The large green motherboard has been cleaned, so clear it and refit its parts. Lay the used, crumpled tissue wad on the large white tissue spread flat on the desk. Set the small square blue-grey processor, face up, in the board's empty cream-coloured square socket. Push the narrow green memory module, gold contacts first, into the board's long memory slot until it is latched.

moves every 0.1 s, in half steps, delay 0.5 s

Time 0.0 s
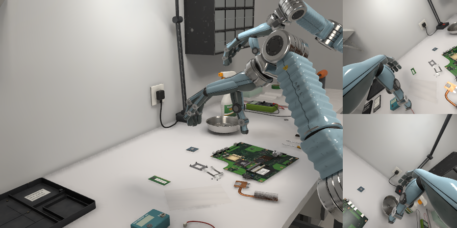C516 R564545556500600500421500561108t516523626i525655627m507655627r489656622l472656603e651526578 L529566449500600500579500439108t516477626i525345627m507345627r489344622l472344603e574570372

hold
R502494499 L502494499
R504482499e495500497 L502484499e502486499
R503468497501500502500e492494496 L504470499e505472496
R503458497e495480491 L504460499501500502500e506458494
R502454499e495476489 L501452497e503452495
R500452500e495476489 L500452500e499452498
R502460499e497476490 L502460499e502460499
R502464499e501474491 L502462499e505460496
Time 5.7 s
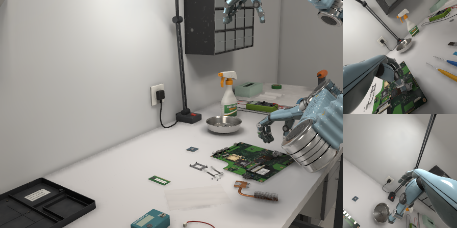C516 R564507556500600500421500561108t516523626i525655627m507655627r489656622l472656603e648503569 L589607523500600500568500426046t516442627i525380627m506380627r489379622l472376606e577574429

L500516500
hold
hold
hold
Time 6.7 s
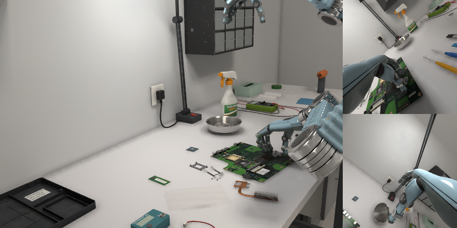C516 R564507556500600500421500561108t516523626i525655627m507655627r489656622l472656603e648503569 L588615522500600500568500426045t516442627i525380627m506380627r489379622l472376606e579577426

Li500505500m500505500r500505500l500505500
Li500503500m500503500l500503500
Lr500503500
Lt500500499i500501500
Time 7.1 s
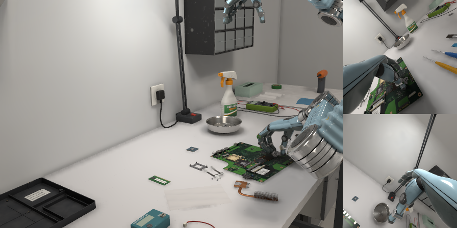C516 R564507556500600500421500561108t516523626i525655627m507655627r489656622l472656603e648503569 L588615522500600500568500426018t516429628i525395628m506395627r489394623l472391606e579577426

Lt500498500i500501500r500506500l500506500
Lt500496499i500502499r500506500
Lt500494499i499503499m500501500
Li499503499m500502499
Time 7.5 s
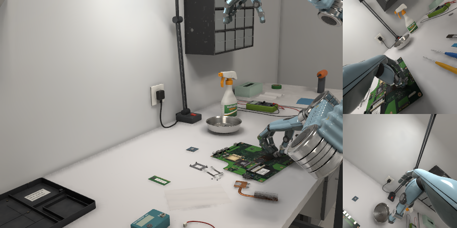C516 R564507556500600500421500561108t516523626i525655627m507655627r489656622l472656603e648503569 L588615522500600500568500426008t516425627i525400628m506400627r489399623l472397606e579576426

Lt500496499r500501500
Ll500501500
Li500501500
hold
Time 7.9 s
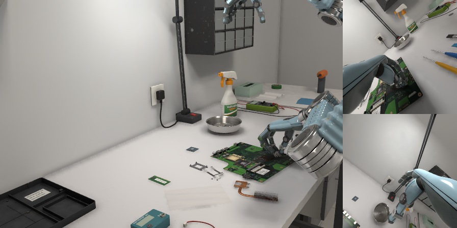C516 R564507556500600500421500561108t516523626i525655627m507655627r489656622l472656603e648503569 L588615522500600500568500426002t516421626i524403627m506401627r489405622l472403606e579576426

L499492498
L499474498e489488505
L494456495e480480504
L483440484e473474494
L463438468500502500500t500499500i500502500m500502500r500503500l500503500
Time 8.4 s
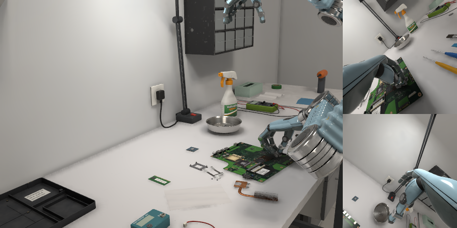C516 R564507556500600500421500561108t516523626i525655627m507655627r489656622l472656603e648503569 L588615522500600500568500426000t516418625i524404626m506402626r489406622l472403606e579576426

L443458451
L429480440500502500500t500500501i500501500
L424494436500502500500
L424500436500502500500m500500501e482434403
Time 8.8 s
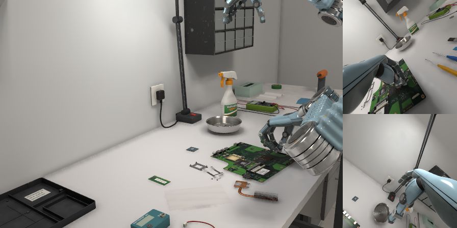C516 R564507557500600500421500561108t516523626i525655627m507655627r489656622l472656603e648503569 L587608521500600500568500426000t516418625i524404627m506402626r489406622l472403606e576573426

L424500436500502500500m500501501r500501500l501501500
L424500436500502500500t500499500i500502501m500502501
L424500436500502500500
L424500436500502500500m500502500
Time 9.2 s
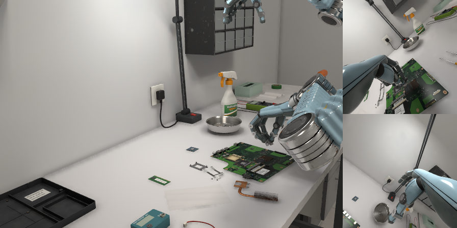C516 R564507556500600500421500561108t516523626i525655627m507655627r489656622l472656603e648503569 L571600508500600500566500425000t516419626i524405627m506404626r489409622l472406606e570562408

L424500436500502500500
L423500434500502500500
L425500435501502502500e509428462
L424498438501502502500e507436475
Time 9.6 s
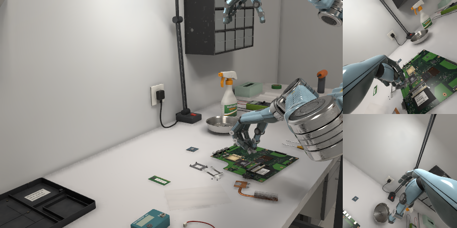C516 R564507556500600500421500561108t516523626i525655627m507655627r489656622l472656603e648503569 L556600495500600500565500424000t516418626i524406627m506405628r489410622l473407606e569546389

L424500436500502500500
L426506437500502500500
L432520442500502500500
L443536453500502500500
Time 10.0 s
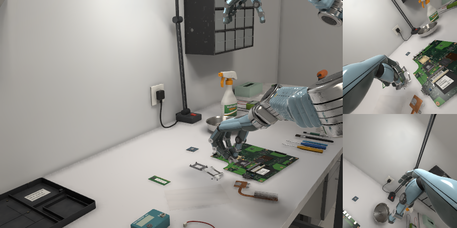C516 R564507556500600500421500561108t516523626i525655627m507655627r489656622l472656603e648503569 L539600481501600500563499422000t516419626i524407628m506406628r489410622l473407606e571530378

L463550469
L483554484
L494546494
L500532500
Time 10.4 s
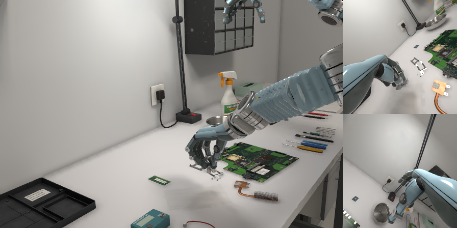C516 R564507556500600500421500561108t516523626i525655627m507655627r489656622l472656603e648503569 L522602467501600500561500421000t516419626i524407628m506406628r489410622l473407606e572521376

L501514502
hold
hold
hold
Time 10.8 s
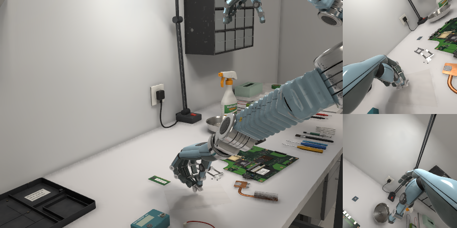C516 R564508556500600500421500561108t516523626i525655627m507655627r489656622l472656603e648503569 L515613460501600500561499421000t516419626i524407628m506406628r489410622l473407606e571526378

hold
Lt500499500i501499500m500499500r500499500l500499500
Lt500506501i501492500m500492500r500490501l499491501
Lt500513502i502483500m500483500r500483501l499481501
Lt500516502i500480500m500482500r500478500l500479500
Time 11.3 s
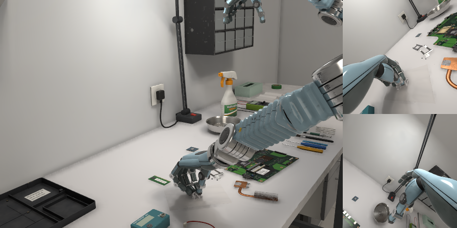C516 R564507556500600500421500561108t516523626i525655627m507655627r489656622l472656603e648503569 L515616460501600500561499421000t516419626i524407628m506406628r489410622l473407606e571528378

Lt500513500m500486499r500483499l500484499
Ll501491499
Lt500503499
hold
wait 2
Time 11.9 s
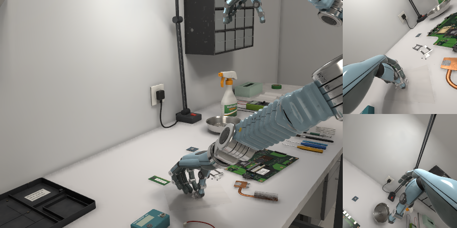C516 R564507556500600500421500561108t516523626i525655627m507655627r489656622l472656603e648503569 L515616461501600500561499421028t516433628i526388628m506389628r489390623l472387607e571528378

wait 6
L500480500
L502458506
L502442527500498500500
L501438552500496500500
L503456579500494500500
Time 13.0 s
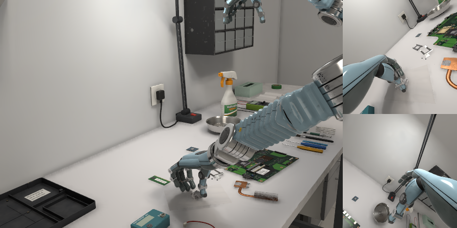C516 R564508556500600500421500561108t516523626i525655627m507655627r489656622l472656603e648503569 L515615460501600500561499421037t516437627i525385628m506384627r489384622l473381606e571528378

L505482597500492500500
L503496606500490500500
L502498608500490500500e469560577
L504498608501490502500e472552584
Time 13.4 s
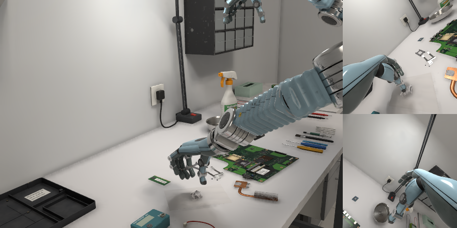C516 R564507556500600500421500561108t516523626i525655627m507655627r489656622l472656603e648503569 L515604467500600500562500422037t516437627i525385628m506384627r489384622l473381606e569523379

L504498608501490502500
L506500607501492502500
L506500607501492502500
L503500606501490502500
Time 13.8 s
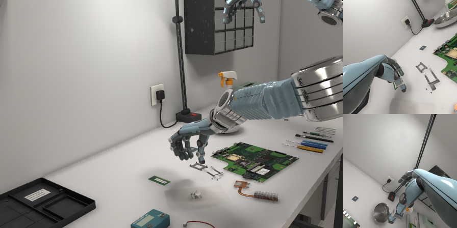C516 R564508556500600500421500561108t516523626i525655627m507655627r489656622l472656603e648503569 L516602489501600500568499426037t516437627i525385628m506384627r489384622l473381606e563535392

L503502606501490502500
L504504608501492502500
L505510603501492502500e513510611
L503528585501492502500
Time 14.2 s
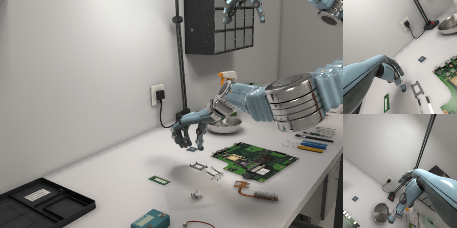C516 R564507556500600500421500561108t516523626i525655627m507655627r489656622l472656603e648503569 L517602516501600499573499432037t516437627i525385628m506384627r489384622l473381606e559545413

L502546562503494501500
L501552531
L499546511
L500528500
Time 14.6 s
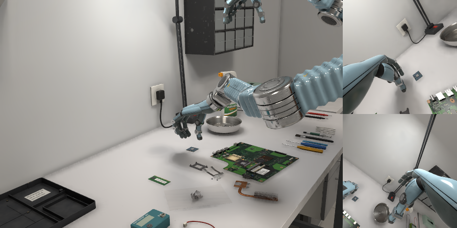C516 R564507557500600500421500561108t516523626i525655627m507655627r489656622l472656603e648503569 L518603539501600499578499437037t516437627i525385628m506384627r489384622l473381606e560549438

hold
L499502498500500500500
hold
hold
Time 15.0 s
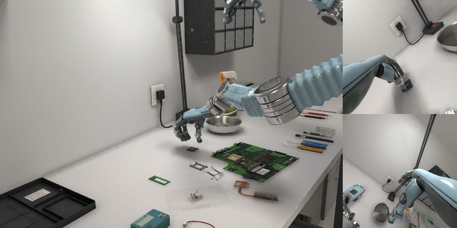C516 R564508557500600500421500561108t516523626i525655627m507655627r489656622l472656603e648503569 L518613546501600500579499439037t516437627i525385628m506384627r489384622l473381606e565553450

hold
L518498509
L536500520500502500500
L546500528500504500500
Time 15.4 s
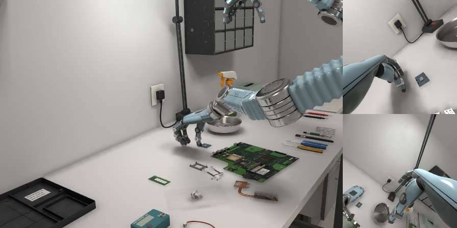C516 R564507556500600500421500561108t516523626i525655627m507655627r489656622l472656603e648503569 L518614546500600500579499439037t516437627i525385628m506384627r489384622l473381606e566554450

L549500531500504500500
L544498526500504500500
L531498518
L515500508500502500500
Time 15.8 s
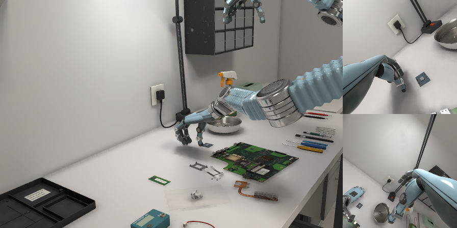C516 R564507556500600500421500561108t516523626i525655627m507655627r489656622l472656603e648503569 L521614548500600500579500438037t516437627i525385628m506384627r489384622l473381606e567555451

hold
hold
hold
hold
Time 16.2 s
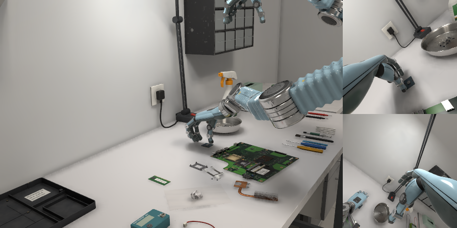C516 R564507557500600500421500561108t516523626i525655627m507655627r489656622l472656603e648503569 L530614554500600500577500437037t516437627i525385628m506384627r489384622l473381606e569557454

L502500499
L504502501
L505504503
L505506503500498500500e500496506
L505506503
L503506501
L502510499
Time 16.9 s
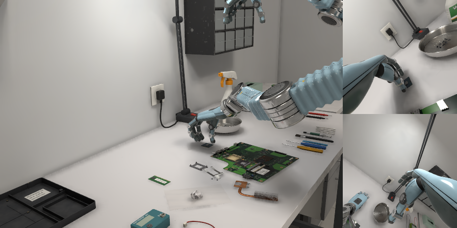C516 R564507556500600500421500561108t516523626i525655627m507655627r489656622l472656603e648503569 L531614554500600500577500436037t516437627i525385628m506384627r489384622l473381606e569557455

L499510498
L499510498
L500508500
L500508500
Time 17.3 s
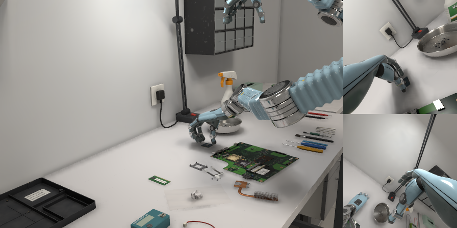C516 R564508556500600500421500561108t516523626i525655627m507655627r489656622l472656603e648503569 L532616555500600500577500437037t516437627i525385628m506384627r489384622l473381606e570557456

L500510500
L502510499i500499500
L500500500
hold
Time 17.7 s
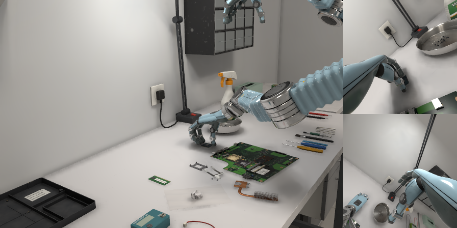C516 R564507556500600500421500561108t516523626i525655627m507655627r489656622l472656603e648503569 L532618554501600500577499437037t516437627i525385628m506384627r489384622l473381606e571558456

L500500500
L501500497
hold
hold
